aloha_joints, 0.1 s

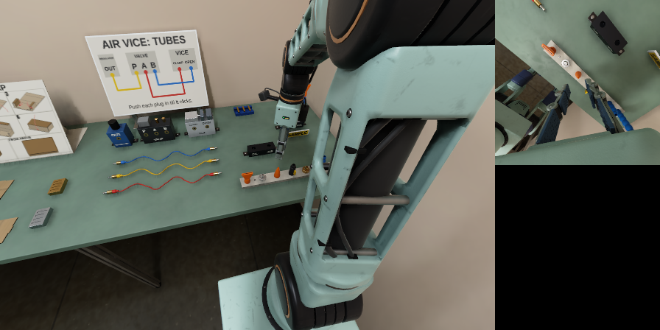R joints 4 8 -11 113 3 60 -75, 419 -96 161, 0 1 -100, 85 -52 -1, 38. Torso joints 324. Base. Camera -4 118 598, 65 -15 -75, -23 -97 0
[0.072, 0.145, -0.195, 1.965, 0.046, 1.042, -1.311, 0.28, 0.324, 0.000, 0.000, 0.000]

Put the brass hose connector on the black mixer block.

[0.167, 0.217, -0.210, 1.965, 0.068, 0.967, -1.625, 0.28, 0.324, 0.000, 0.000, 0.000]
